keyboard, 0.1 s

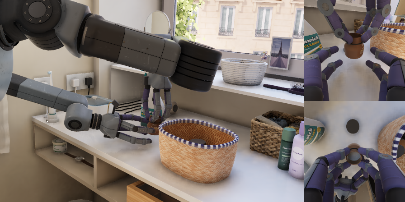R 28 351 1166, 0 100 0, 44 0 -90, 19, tips 23 -19 175, 22 19 176, -22 19 175, -22 -21 176. L -4 409 1161, 96 21 16, 16 0 -99, 88, tips 22 54 176, 22 -54 176, -22 -45 176, -22 45 176. Camera 1313, 1 24 97, 100 -4 0

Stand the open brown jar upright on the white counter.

R> x15 L> a19 r1 s3 x3
